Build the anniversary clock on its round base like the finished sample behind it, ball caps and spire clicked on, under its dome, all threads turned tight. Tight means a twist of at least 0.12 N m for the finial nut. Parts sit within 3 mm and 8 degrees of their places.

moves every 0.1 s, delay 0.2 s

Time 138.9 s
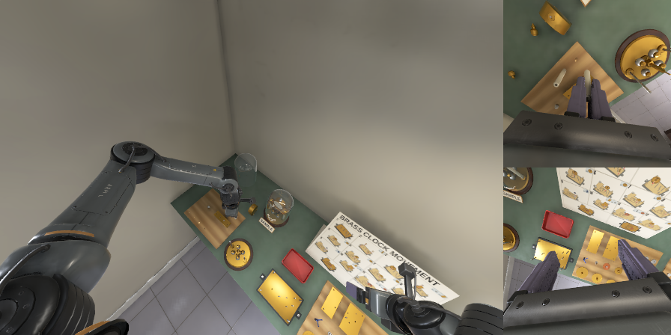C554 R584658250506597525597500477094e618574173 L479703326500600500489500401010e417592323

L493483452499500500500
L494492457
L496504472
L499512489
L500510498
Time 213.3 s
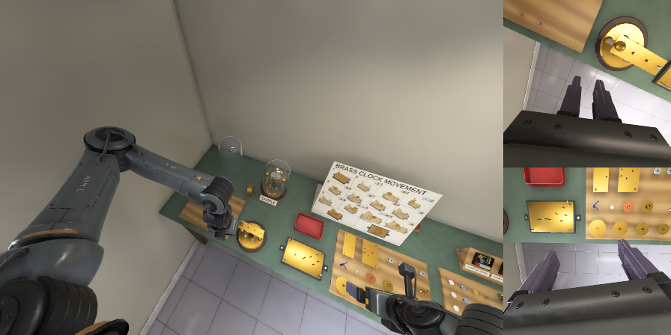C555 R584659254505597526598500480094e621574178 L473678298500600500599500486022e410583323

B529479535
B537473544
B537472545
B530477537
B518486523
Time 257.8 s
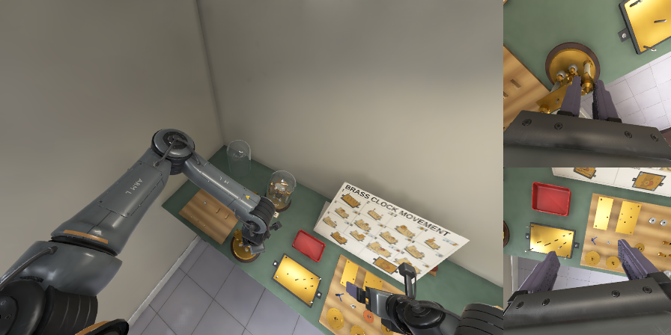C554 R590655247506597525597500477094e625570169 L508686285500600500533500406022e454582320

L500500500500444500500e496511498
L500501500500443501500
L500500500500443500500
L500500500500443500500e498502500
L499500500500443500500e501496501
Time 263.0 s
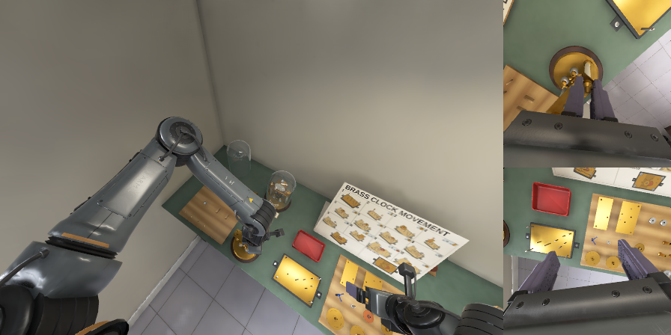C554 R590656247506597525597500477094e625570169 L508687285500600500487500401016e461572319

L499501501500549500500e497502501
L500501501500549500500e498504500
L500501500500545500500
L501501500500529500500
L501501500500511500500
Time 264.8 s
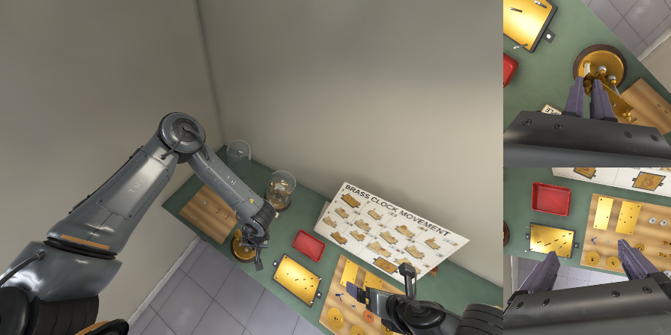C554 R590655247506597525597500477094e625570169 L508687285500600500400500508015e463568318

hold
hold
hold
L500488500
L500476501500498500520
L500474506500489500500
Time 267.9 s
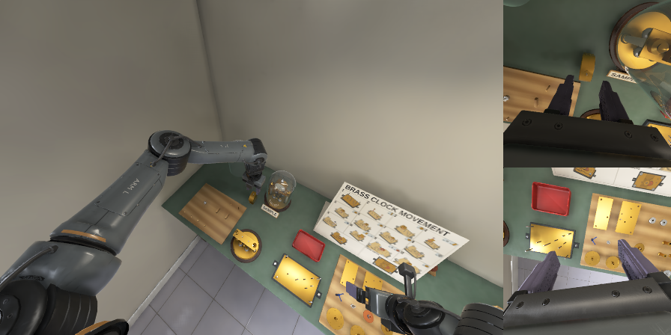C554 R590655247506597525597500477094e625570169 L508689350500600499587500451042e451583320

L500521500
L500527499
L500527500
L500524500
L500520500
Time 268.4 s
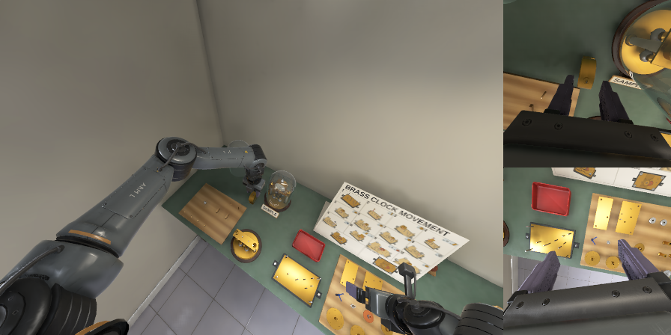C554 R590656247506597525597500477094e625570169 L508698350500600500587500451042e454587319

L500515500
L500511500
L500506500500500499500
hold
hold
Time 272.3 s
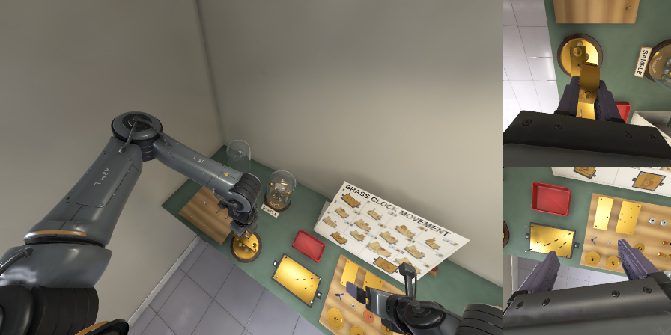C554 R590655247506597525597500477094e625570169 L499669294501600503564497576027e438571323

hold
hold
hold
hold
L500503500
L500506500
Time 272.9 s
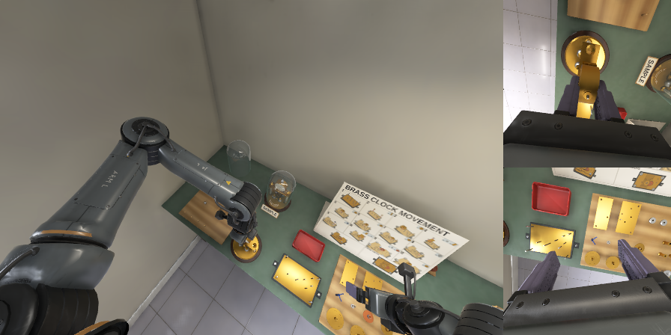C554 R590656247506597525597500477094e625571169 L499673291501600503556497583027e440574322

L500507499
L500506499
hold
hold
L500499499
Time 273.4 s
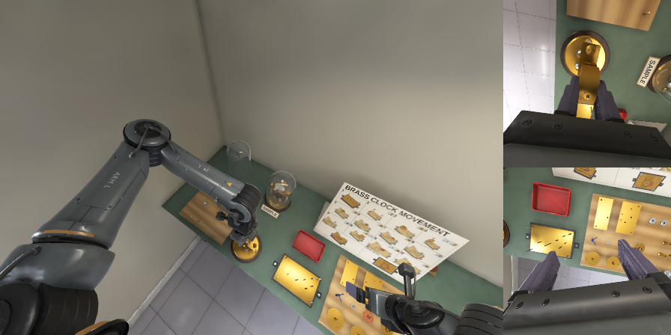C554 R590656247506597525597500477094e625571169 L499675291501600503556497583027e441575322

L499494499
L499494500
L500496501
hold
hold
hold
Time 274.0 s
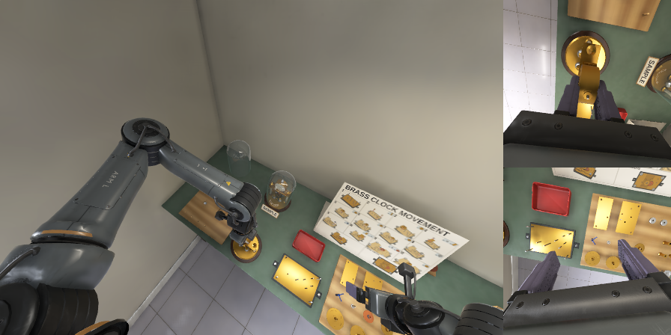C554 R590656247506597525597500477094e625571169 L498674291501600503556497583027e440575322

L500502500499500499500
L500504500
hold
hold
hold
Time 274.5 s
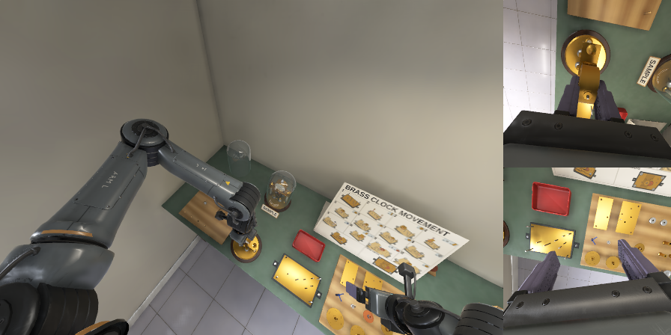C554 R590656247506597525597500477094e625571169 L498675291502600502556497583027e439575322

hold
L499500501
hold
L500501500
L500502500
L500503500
hold
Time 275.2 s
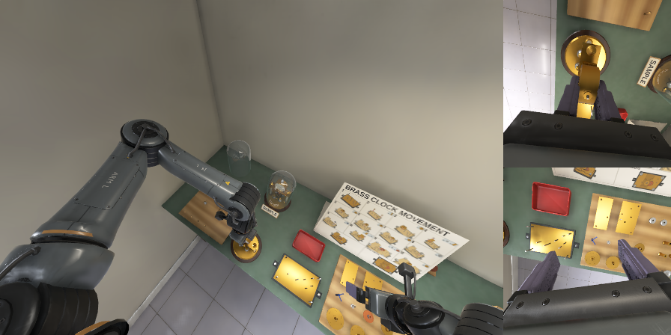C554 R590656247506597525597500477094e625571169 L498676291502600502556498583027e439576322

hold
hold
L500501501
L500503500
hold
hold
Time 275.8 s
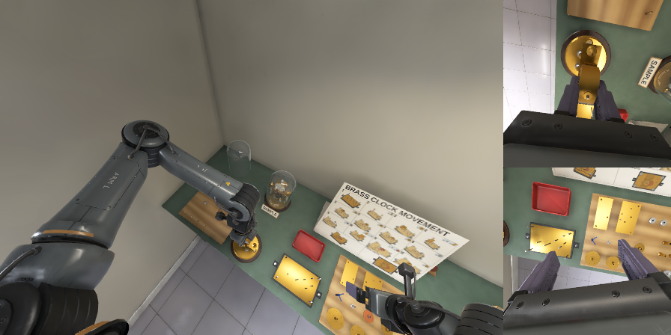C554 R590656247506597525597500477094e625571169 L498677291502600502556498583027e439576322

hold
L500500501500499500510
hold
hold
hold
hold
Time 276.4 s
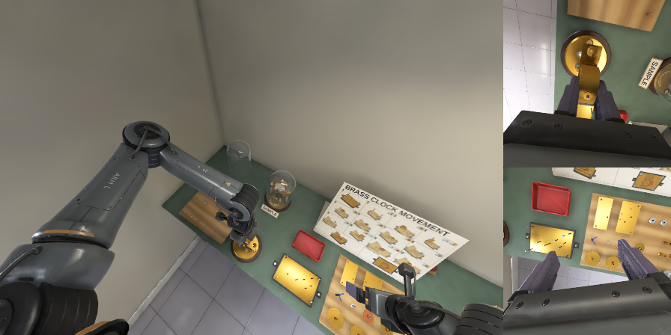C554 R590656247506597525597500477094e625571169 L498677291501600502555498583027e439577322

hold
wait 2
L500489499
L499477500500501500491
L492473507500503500500
L483478515500505501500e475482501
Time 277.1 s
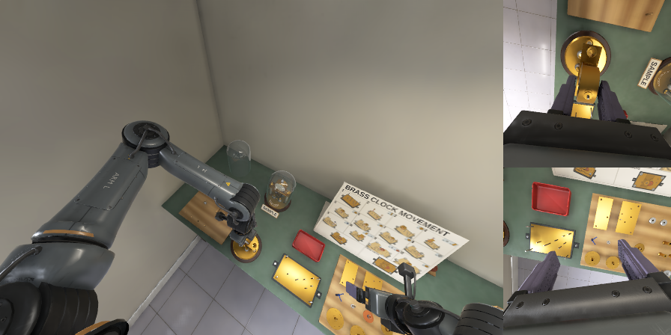C554 R590656247506597525597500477094e625571169 L498676291502600502555498584037e439576322

L471495526500507501500e463488498
L463511535500508500500
L459520538500507500500
L459524538499507501500
L460526537500507501500
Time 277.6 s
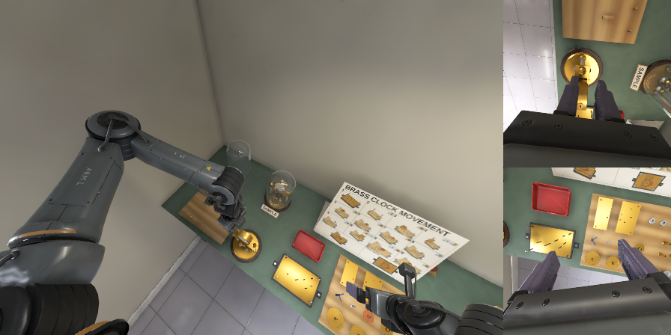C554 R590655247506597525597500477094e625570169 L487669302502600502563498577028e422569321

L461527537500507500500
L461528536500507500500e476504490
L461529536500507500500
L463530536500507500500
L463532534500507501500
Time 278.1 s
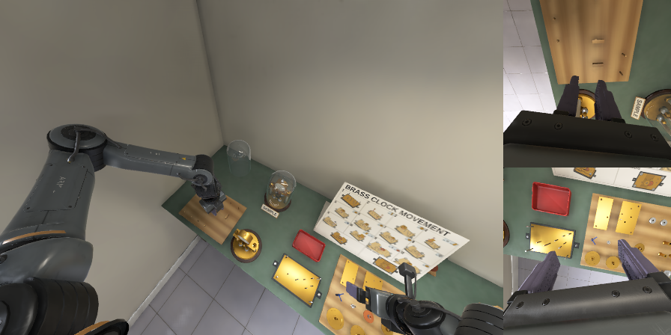C554 R590655247506597525597500477094e625570169 L465683323501600500573499569028e403573315

L466534533501508500500
L470534529500507500500e501517498
L481529518500505500500
L492523508501503500500
L498513502
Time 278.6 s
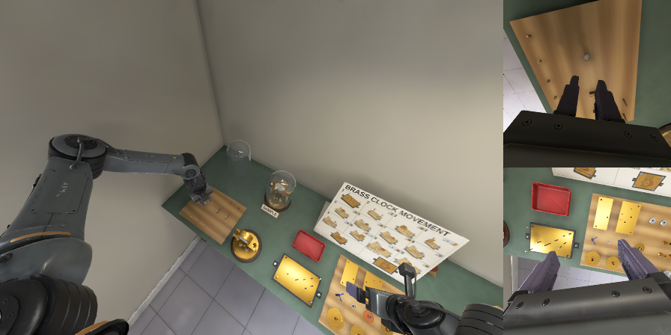C554 R590655247506597525597500477094e625570169 L447700340500600500581500559028e400580313

hold
L500500500500500500500
hold
L501501500
L501510499
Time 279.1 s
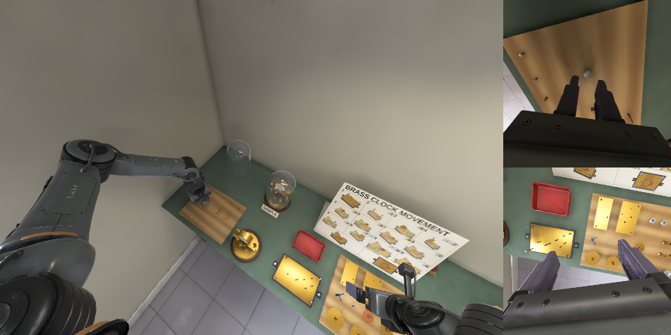C554 R590656247506597525597500477094e625570169 L443708343500600500583500556028e402584313

L501519498
L501519498
L500513499
L500506501
L500502500
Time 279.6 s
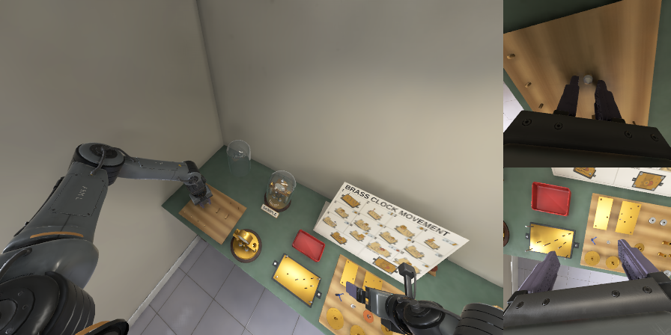C554 R590656247506597525597500477094e625570169 L444715342500600500583500556028e405587314

hold
L500500500500500500472
hold
hold
hold
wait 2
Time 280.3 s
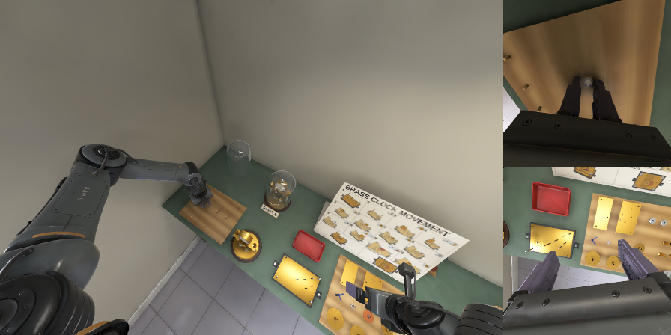C554 R590656247506597525597500477094e625570169 L444716343500600500583500556015e405588314

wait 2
L502489498500502500500
L505477495500504500500
L514468487500507500500
L524465477500509500500e494481501
L531464470500510501500
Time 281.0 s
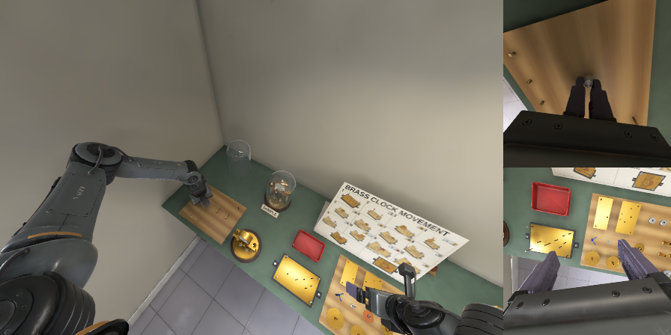C554 R590656247506597525597500477094e625570169 L445711342500600500585499553013e403585314

L533464467499511501500
L534465466499511500500
L535467466499511500500
L536468466499511500500e518489509
L536468466500511500500e523489510
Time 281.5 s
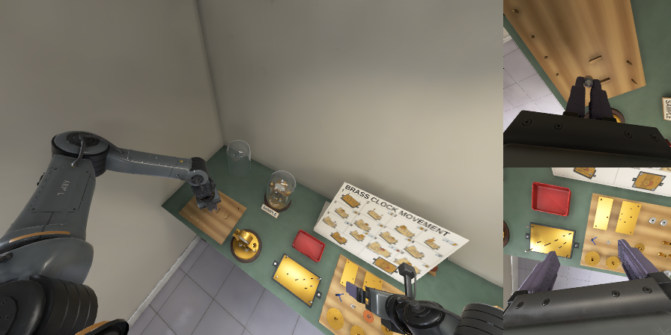C554 R590656247506597525597500477094e625570169 L461691326500600500593500536013e402577315

L536469465500511500500e528488511
L537471464499511500500e534489511
L538472464499511500500e540490510
L538474464500512500500e545489509
L536479465500512500500e547492506
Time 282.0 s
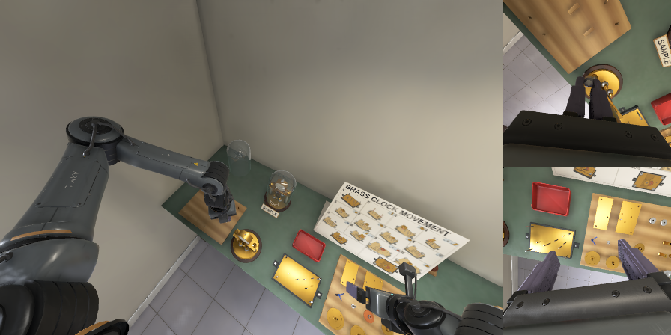C554 R590655247506597525597500477094e625570169 L480673307500600500599500516013e416571320

L533486468499512500500e543495503
L521499478499509500500e531501501
L510508490500505500500e516505500
L503508497e506503500
Le501502500
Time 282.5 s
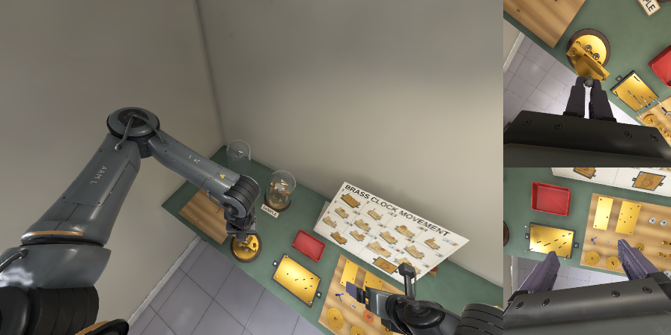C554 R591655247506597525597500477094e625570169 L498665290500600500600500495013e439568323

hold
hold
L500500500500501500500
hold
hold
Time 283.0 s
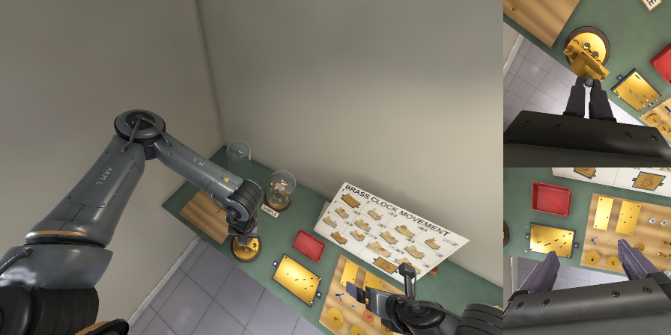C554 R590655247506597525597500477094e625570169 L499667289500600500600500493013e440569323

L500503500
L499505500
hold
L500501501
hold
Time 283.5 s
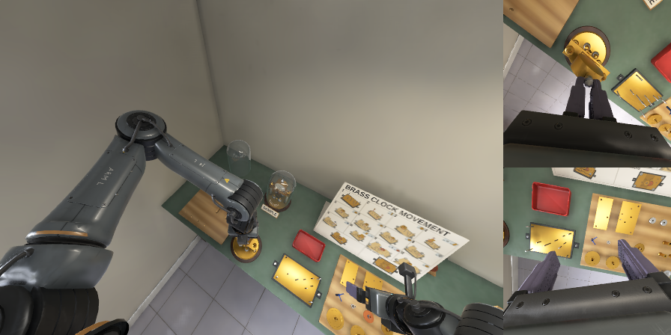C554 R590655247506597525597500477094e625570169 L498668289500600500600500492013e441570323

hold
L500504500
L500507500
L500509500
L500508500
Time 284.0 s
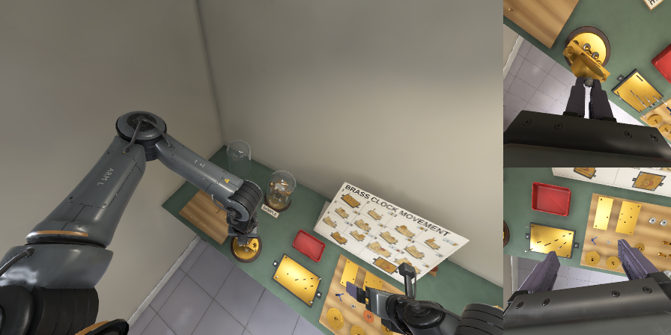C554 R590655247506597525597500477094e625570169 L498669289500600500600500492013e440570323

L499509499
hold
hold
L500506500
L500505500
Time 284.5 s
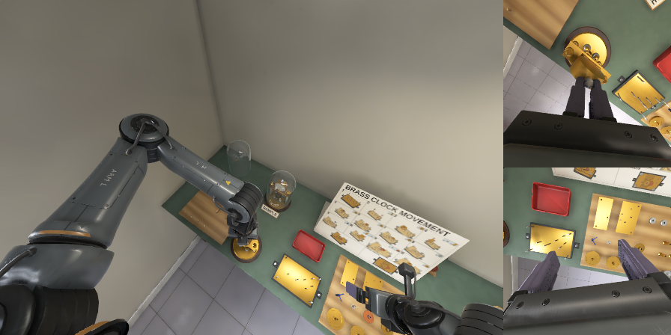C554 R590656247506597525597500477094e625570169 L498671289500600501600500492013e441572322

L500501500
L500497499
L500496499
hold
hold
hold
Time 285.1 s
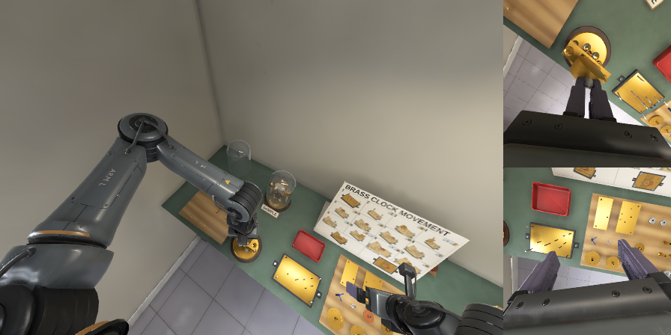C554 R590655247506597525597500477094e625570169 L498670289500600500600500492013e441571323

L500501500
L500503500499500500510
hold
hold
hold
hold
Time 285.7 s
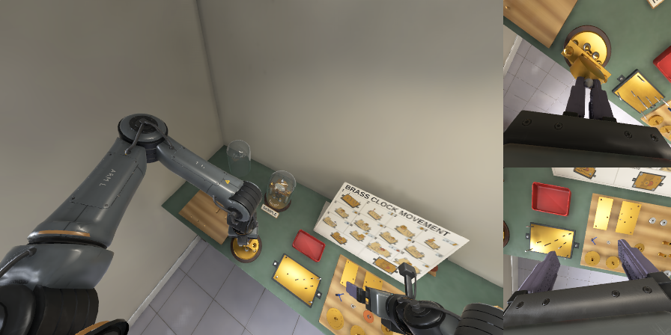C554 R590655247506597525597500477094e625570169 L498671289500600499600499492013e440572323

hold
hold
hold
L500487501
Re500500500 L500474501e497481500
L500470501e498472500
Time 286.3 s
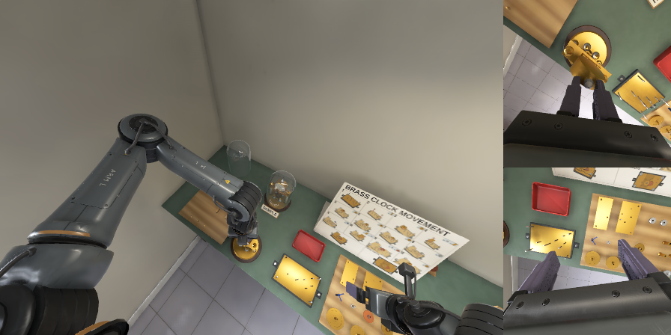C554 R590655247506597525597500477094e625570169 L498671289500600499600500492023e440572323

L499474500e501472498
L500484499e500482499
L500495500
L500500500500500500500
hold
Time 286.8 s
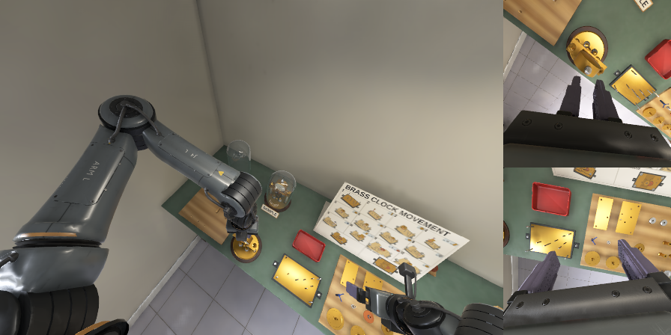C554 R590655247506597525597500477094e625570169 L498658289501600499600499492023e439560322

hold
L500500498 B500500501
L501500497 B501501503
L502500496500501500500 B503501505
L503500496 B505501507
L505500494500502500500 B506501508
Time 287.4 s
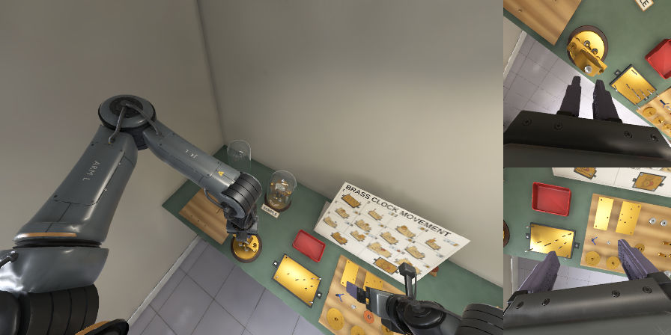C554 R590655247506597525597500477094e625570170 L498658288501600499600499492023e440560322

L505500493500503500500 B506502510
L505500491500503500500 B507502512
L505500490500503500500 B508502514
L507500489500503500500 B510502516
L507500488500503500500 B510503517
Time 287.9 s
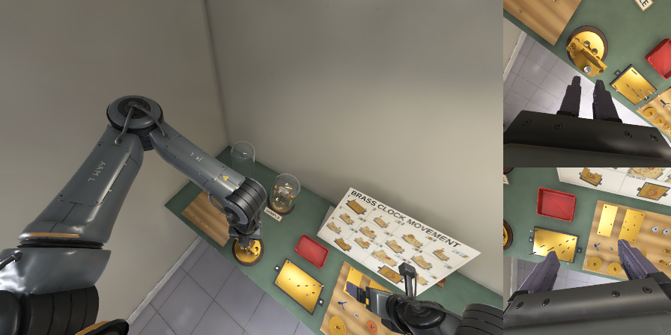C554 R584656252505597525598500478094e620571175 L494659289500600499599499489023e438561326

L507500487500503500500 B511503518
L506500485500504500500 B512503520
L507500484500504500500 B513503521
L508500484500504500500 B513504522
L508500483500505500500 B513504522
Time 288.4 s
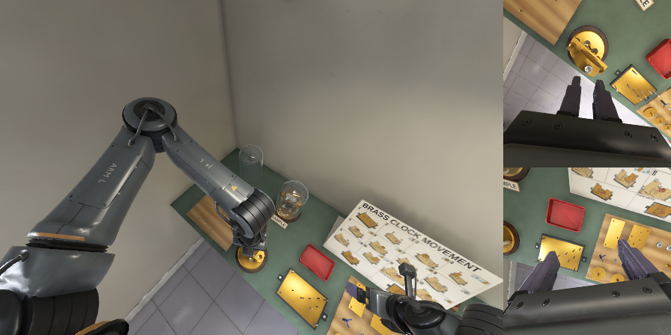C554 R585660254505597525598500478094e620575177 L499662284500600500599499483023e446565326

L507500482500505500500 B514504523
L507500482500504500500 B514504523
L507500482500504500500e520497494 B514504524
L506500482500505500500 B514504524
L506500482500505500500 B514504524
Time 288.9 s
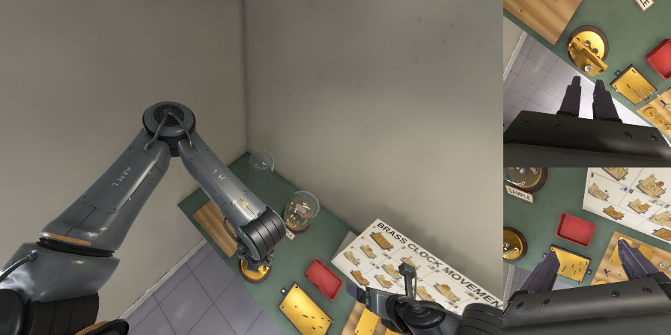C554 R585657251506597525598500478094e620572174 L503660271500600500597500475023e457563321

L506500481499505500500 B514504523
L505500481499505500500 B514503523
L505500482500504500500 B514503523
L505500482500504500500 B513503522
L504500483500504500500 B513504521
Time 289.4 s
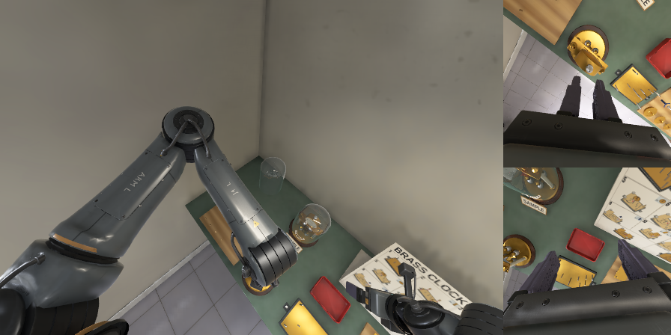C554 R589658252505597525598500478094e624572175 L510660262500600499594499466023e471564318

L503500484500504500500 B512504520
L503500486500504500500 B511503519
L502500486500504500500 B510502517
L502500486500503500500 B510502516
L502500488500503500500 B509503515
